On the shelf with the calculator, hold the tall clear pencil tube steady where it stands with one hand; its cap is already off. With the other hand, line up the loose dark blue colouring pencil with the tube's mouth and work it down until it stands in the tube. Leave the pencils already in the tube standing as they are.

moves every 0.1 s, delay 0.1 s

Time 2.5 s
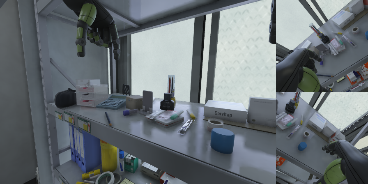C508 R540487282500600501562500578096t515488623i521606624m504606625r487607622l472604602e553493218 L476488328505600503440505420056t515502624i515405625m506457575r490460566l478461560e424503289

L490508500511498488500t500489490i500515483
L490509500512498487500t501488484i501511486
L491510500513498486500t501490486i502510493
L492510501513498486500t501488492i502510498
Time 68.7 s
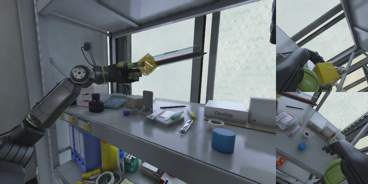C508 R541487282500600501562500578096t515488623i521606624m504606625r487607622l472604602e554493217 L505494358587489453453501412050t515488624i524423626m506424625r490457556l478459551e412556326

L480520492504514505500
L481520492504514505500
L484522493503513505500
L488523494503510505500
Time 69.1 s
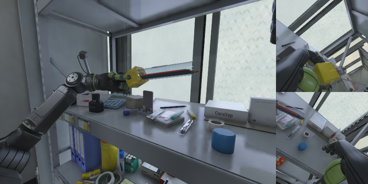C508 R541487282500600501562500578096t515488623i521606624m504606625r487607622l472604602e554493217 L496504354576498435435501424050t515488624i524423626m506424625r490457556l478459551e409560325

L493523496504507504500
L496524497504505504500
L499524498503504504500
L500523498503503503500
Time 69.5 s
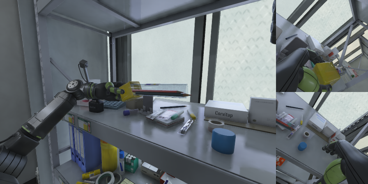C508 R541487282500600501562500578096t515488623i521606624m504606625r487607622l472604602e554493217 L492516353569506428428500431050t515488624i524423626m506424625r490457556l478459551e408562323

L501519498503502502500
L501514498503501502500t500482497l500499500
hold
L500501498500500501500
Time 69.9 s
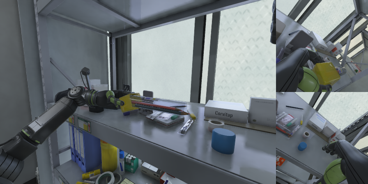C508 R541487282500600501562500578096t515488623i521606624m504606625r487607622l472604602e554493217 L492524353567511426426501433050t514488624i524423626m506424625r490457556l478458551e406564322

hold
hold
L500504499t503481498i499509498
L500509498501500500500
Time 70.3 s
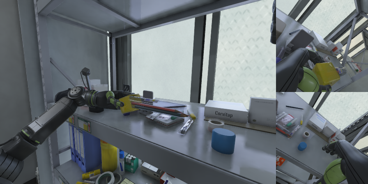C508 R541487282500600501562500578096t515488623i521606624m504606625r487607622l472604602e554493217 L492524353567511426426500433050t513488624i524423626m506424625r490457556l478458551e406564322

L501511498501500501500
L501510498501500501500
L501506498501500501500
L500502498502500501500
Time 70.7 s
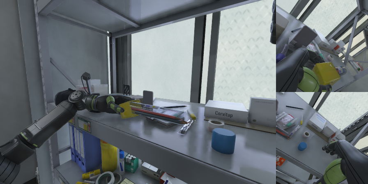C508 R541487282500600501562500578096t515488623i521606624m504606625r487607622l472604602e554493217 L492529353566513426426500433050t514488624i524423625m506424625r490457556l478458551e405565321

L500500498502500501500
L500499498501500501500
L501499498501500502500
L501499498502500502500
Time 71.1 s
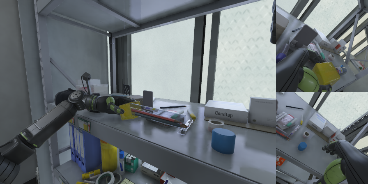C508 R541487282500600501562500578096t515488623i521606624m504606625r487607622l472604602e554493217 L492530353566516427426500433050t514488624i524423625m506424625r490457556l478458551e405565321

hold
L500499498501500501500
L500499498502500501500
L500499498502500501500
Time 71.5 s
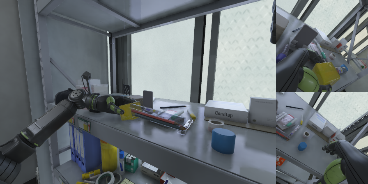C508 R541487282500600501562500578096t515488623i521606624m504606625r487607622l472604602e554493217 L492531353566519427426500433050t514488624i524423625m506424625r490457556l478458551e405565321

L501500498
L501500498501500501500
L501499498502500502500
L500499498
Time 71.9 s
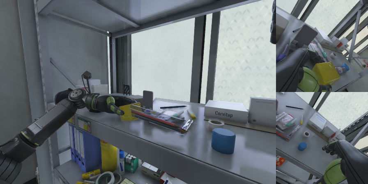C508 R541487282500600501562500578096t515488623i521606624m504606625r487607622l472604602e554493217 L492531353566521428426500433050t514488624i524423625m506424625r490457556l478458551e405565321

L500499498501500501500
L500499498501500501500
L500499498502500501500
L500499498502500501500
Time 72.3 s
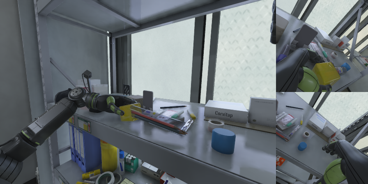C508 R541487282500600501562500578096t515488623i521606624m504606625r487607622l472604602e554493217 L492531353565524428426500433050t514488624i524423625m506424625r490457556l478458551e406565322

L501499498502500501500
hold
L500499498501500501500
L500500498501500502500
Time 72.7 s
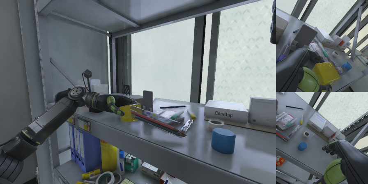C508 R541487282500600501562500578096t515488623i521606624m504606625r487607622l472604602e554493217 L492532353565527429426500433050t514488624i524423625m506424625r490457556l478458551e406564322

L500500498502500502500
hold
L501499498501500501500e500496498
L501499498501500501500
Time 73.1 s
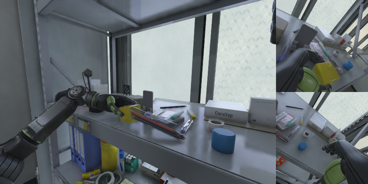C508 R541487282500600501562500578096t515488623i521606624m504606625r487607622l472604602e554493217 L492532353564530429426500433050t514488624i524423625m506424625r490457556l478458551e406564322

L500499498502500501500
hold
L501499498502500501500
L501499498
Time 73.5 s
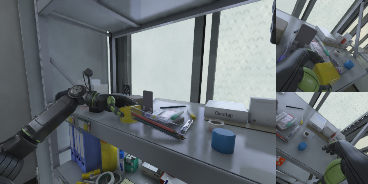C508 R541487282500600501562500578096t515488623i521606624m504606625r487607622l472604602e554493217 L492533353564532430426500433050t514488624i524423625m506424625r490457556l478458551e406563322

L500500498501500502500
L500500498501500502500
L500499498502500501500
L501499498502500501500
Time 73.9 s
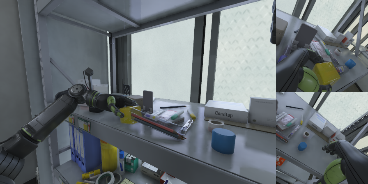C508 R541487282500600501562500578096t515488623i521606624m504606625r487607622l472604602e554493217 L492533353563535431426500433050t514488624i524423625m506424625r490457556l478458551e406563322

L501499498502500501500
L500499498501500501500
L500500498501500502500
L501500498502500502500
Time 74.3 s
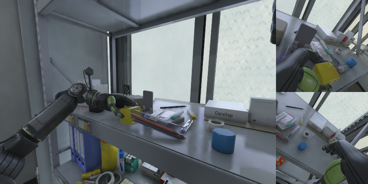C508 R541487282500600501562500578096t515488623i521606624m504606625r487607622l472604602e554493217 L492534353562538431426500433050t514488624i524423625m506424625r490457556l478458551e407562323

hold
L500499498501500501500
L500499498502500501500
L500499498502500501500
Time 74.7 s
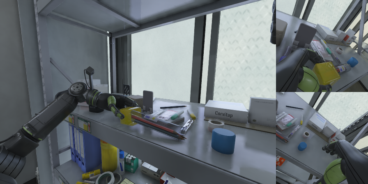C508 R541487282500600501562500578096t515488623i521606624m504606625r487607622l472604602e554493217 L492534353561540432426500433050t514488624i524423625m506424625r490457556l478458551e407562323

hold
hold
Lt503481498
L500499498
L500500498501500501500
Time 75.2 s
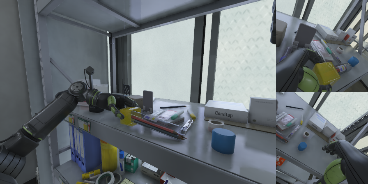C508 R541487282500600501562500578096t515488623i521606624m504606625r487607622l472604602e554493217 L492534353561542433426500433050t514488624i524423625m506424625r490457556l478458551e407562323

L501500498
L501499497
L501500497501500501500
L500500498
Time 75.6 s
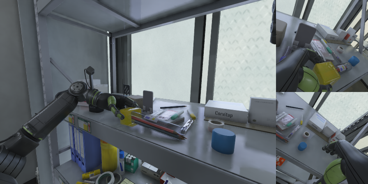C508 R541487282500600501562500578096t515488623i521606624m504606625r487607622l472604602e554493217 L493535353561543433426500433050t515488624i524423625m506424625r490457556l478458551e407562323

L500499498501500501500
L500500498
hold
L501501498
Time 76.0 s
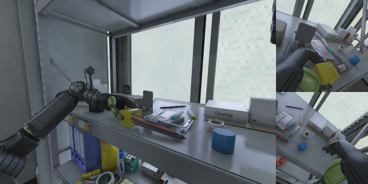C508 R541487282500600501562500578096t515488623i521606624m504606625r487607622l472604602e554493217 L492535353560545434426500433050t515488624i524423625m506424625r490457556l478458551e407562323

L501502498
L500502498
hold
Lt501481498
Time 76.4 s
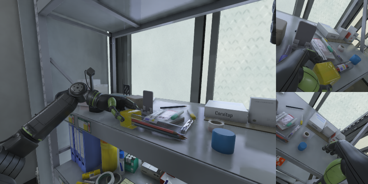C508 R541487282500600501562500578096t515488623i521606624m504606625r487607622l472604602e554493217 L492537353560544434426500433050t515488624i524423625m506424625r490457556l478458551e407562323

hold
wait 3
L501500499
hold
hold
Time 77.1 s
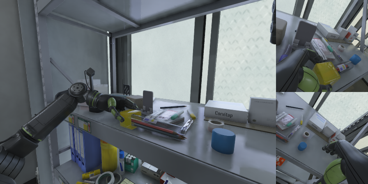C508 R541487282500600501562500578096t515488623i521606624m504606625r487607622l472604602e554493217 L492537353560545434426500433050t515488624i524423625m506424625r490457556l478458551e407562323

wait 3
Lt500481498i500509499
hold
hold
L501498498t500489499i499506499m500505499
L501497498t500498500i500501500m500501500
Lt500502500i500498500m500498500
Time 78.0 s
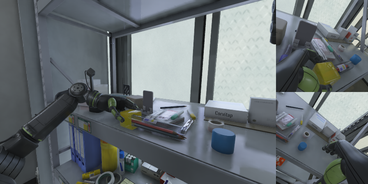C508 R541487282500600501562500578096t515488623i521606624m504606625r487607622l472604602e554493217 L493537353560545434426500433050t515488624i524423625m507424625r490457556l478458551e407562323

L500497498t500503500i500496500m500496500
L500496498t500507500i500491500m500490500r500501501l500501501
L500495498501500501500t501511500i500487500m500485500r500503503l500500503
L500493498503499503500t501507500m500489500r500502506l500501504
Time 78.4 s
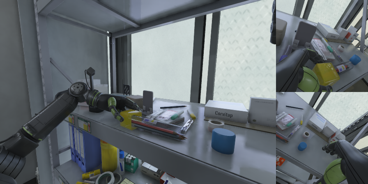C508 R541487282500600501562500578096t515488623i521606624m504606625r487607622l472604602e554493217 L493536353560544434426500433059t514492625i524418626m507418626r490458556l478458551e407562323

L500492498504498504500i499495500r500501504l501503504
L501491498505498505500r500500503l501502505
L501490498506497506500t500499500r500500502
L500490497506497506500r500500502
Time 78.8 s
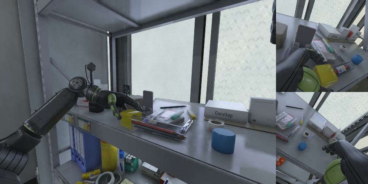C508 R541487282500600501562500578096t515488623i521606624m504606625r487607622l472604602e554493217 L493533353559551437427499431077t515499625i524408626m507408626r490460562l478461557e409560324

L500490497506497506500r500500502l500500502
L500490497507497506500r500500502
L501491497507497506500r500500502
L501492497507498507500
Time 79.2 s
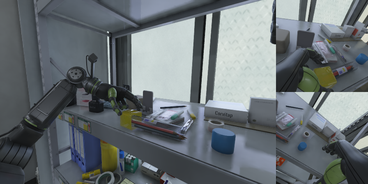C508 R541487282500600501562500578096t515488623i521606624m504606625r487607622l472604602e554493217 L492530353556562446431500428076t515499625i523408626m507408626r490460564l478461560e412556326

L502493497507498508500r500500501
L503494496509498510500
L504495495511499512500
L504496494511499513500
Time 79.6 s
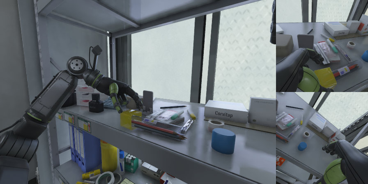C508 R541487282500600501562500578096t515488623i521606624m504606625r487607622l472604602e554493217 L493528353550575456434500425076t515499625i523408626m507408626r490460566l478461560e415552327

L504497494511499514500
L505496494512499514500
L505496494512499514500
L505497494512499514500e510483499
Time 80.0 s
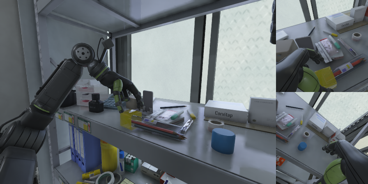C508 R541487282500600501562500578096t515488623i521606624m504606625r487607622l472604602e554493217 L494527352533590471435499424076t515499625i523408626m507408626r490460566l478461560e421545329

L505497494512499514500e510483498
L504497494512499514500e510485498
L504498494512500514500
L505498494511499513500
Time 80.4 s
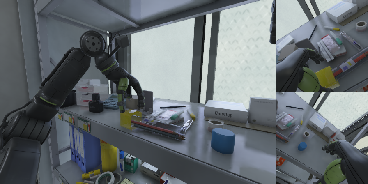C508 R541487282500600501562500578096t515488623i521606624m504606625r487607622l472604602e554493217 L495527351513599489437499422076t515499625i523408626m507408626r490460566l478461560e426537328

L505498494511499513500e509485496
L505499494512499514500e506483493
L504501494512499514500e504483492
L504506495511500514500e502487492
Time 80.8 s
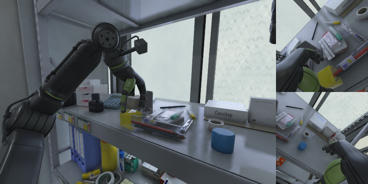C508 R541487282500600500562500578096t515488623i521606624m504606625r487607622l472604602e554493217 L496527350492599506438500421076t515499625i523408626m507408626r490460566l478461560e430530327

L503511496511500514500e502491495
L502513497511500513500e502493496
L502513497510501513500e501492495
L502511497508501510500e501494496
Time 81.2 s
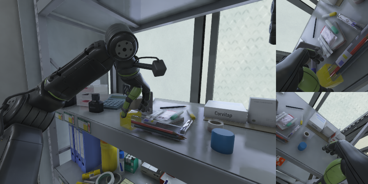C508 R541487282500600501562500578096t515488623i521606624m504606625r487607622l472604602e554493217 L496531350471593523439500421076t515499625i523408626m507408626r490460566l478461560e431526324

L501508497506500507500
L501508497503500504500
L500508498
L500505498
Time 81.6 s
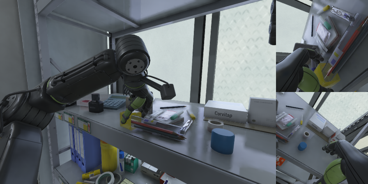C508 R541487282500600501562500578096t515488623i521606624m504606625r487607622l472604602e554493217 L496535350461587531438500421076t515499625i523408626m507408626r490460566l478461560e432524323

hold
hold
hold
hold
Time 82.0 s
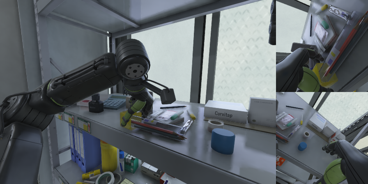C508 R541487282500600500562500578096t515488623i521606624m504606625r487607622l472604602e554493217 L496537350461587531438500421076t515499625i523408626m507408626r490460566l478461560e431525324

hold
Lt500496500i500504500m500505500
hold
Lt500496500i500504500m500505500
Lt500496500i500504500m500505500
